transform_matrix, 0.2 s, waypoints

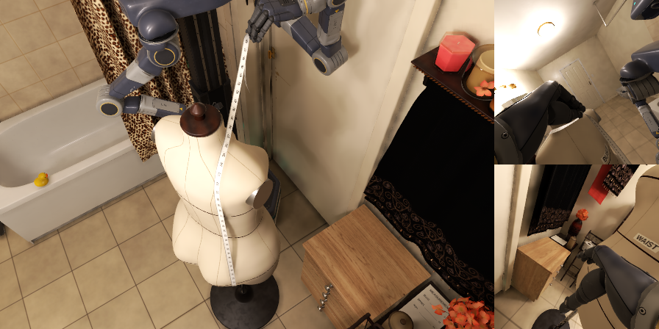R 281 -98 992, 30 27 -92, 92 17 35, 96, tips 15 -12 123, 21 106 124, 4 106 125, -13 107 122, -28 104 102. L 349 -32 1580, -23 -62 -75, 10 75 -65, 0, tips 14 -44 125, 25 -50 125, 4 -46 125, -12 -47 122, -28 -49 109. Camera 1102 -469 2209, -51 26 -82, 53 85 -7
right matrix: -0.251 0.921 0.299 0.281 0.949 0.172 0.266 -0.098 0.193 0.350 -0.917 0.992; gripper: 0.096; thumb: 0.015 -0.012 0.123; index: 0.021 0.106 0.124; middle: 0.004 0.106 0.125; ring: -0.013 0.107 0.122; little: -0.028 0.104 0.102
left matrix: -0.969 0.096 -0.229 0.349 0.221 0.754 -0.619 -0.032 0.113 -0.650 -0.751 1.580; gripper: 0.000; thumb: 0.014 -0.044 0.125; index: 0.025 -0.050 0.125; middle: 0.004 -0.046 0.125; ring: -0.012 -0.047 0.122; little: -0.028 -0.049 0.109

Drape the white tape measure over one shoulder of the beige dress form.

right matrix: -0.251 0.921 0.299 0.281 0.949 0.172 0.266 -0.098 0.193 0.350 -0.916 0.992
left matrix: -0.957 0.200 -0.211 0.344 0.289 0.734 -0.614 -0.025 0.033 -0.649 -0.760 1.528; thumb: 0.018 -0.069 0.115; index: 0.020 -0.036 0.119; middle: 0.005 -0.041 0.122; ring: -0.012 -0.048 0.122
